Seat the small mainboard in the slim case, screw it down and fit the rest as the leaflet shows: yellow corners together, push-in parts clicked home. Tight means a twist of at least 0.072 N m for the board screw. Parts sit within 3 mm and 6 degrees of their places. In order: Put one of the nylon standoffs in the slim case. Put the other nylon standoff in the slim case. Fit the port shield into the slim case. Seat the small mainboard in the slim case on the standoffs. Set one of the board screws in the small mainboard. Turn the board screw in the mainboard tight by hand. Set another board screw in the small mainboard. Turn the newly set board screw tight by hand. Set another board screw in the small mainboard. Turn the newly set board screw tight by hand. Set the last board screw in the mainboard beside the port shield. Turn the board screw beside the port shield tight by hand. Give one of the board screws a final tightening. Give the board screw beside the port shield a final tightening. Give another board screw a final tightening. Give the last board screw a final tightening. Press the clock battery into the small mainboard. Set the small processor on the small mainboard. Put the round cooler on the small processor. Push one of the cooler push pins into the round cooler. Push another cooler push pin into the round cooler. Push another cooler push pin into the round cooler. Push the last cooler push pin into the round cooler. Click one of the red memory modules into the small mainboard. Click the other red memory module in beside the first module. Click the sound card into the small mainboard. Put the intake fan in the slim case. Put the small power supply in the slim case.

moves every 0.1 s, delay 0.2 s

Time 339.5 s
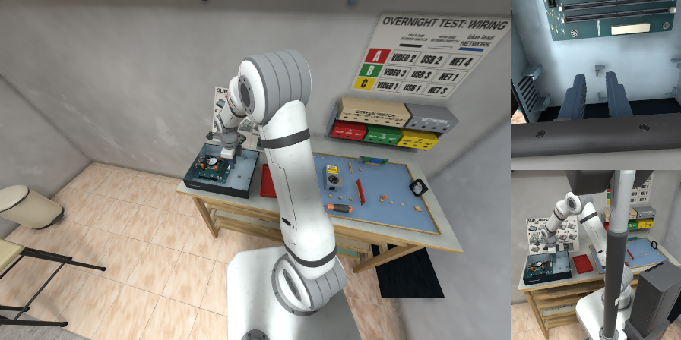C550 R484653383500600501521499598022e514535319

R554502488
R554503488
R553503488
R553504488
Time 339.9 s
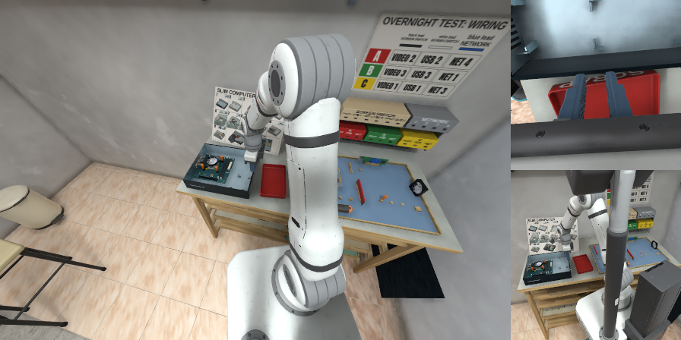C550 R510652377500600501521499598022e525530313

R554504488499500500500
R554504489
R554504489
R554504488
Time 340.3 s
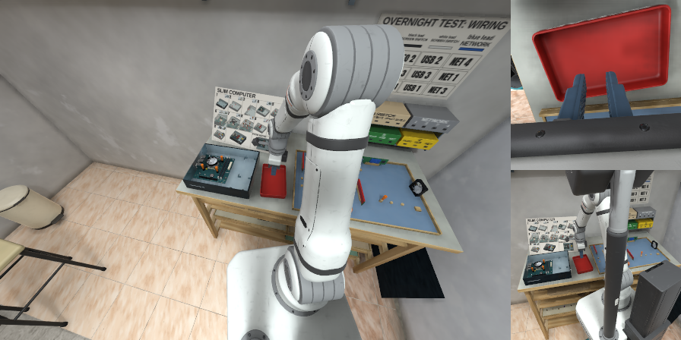C550 R530652373499600500521500598022e534527309

R554504488
R554504489
R554503489
R554503489
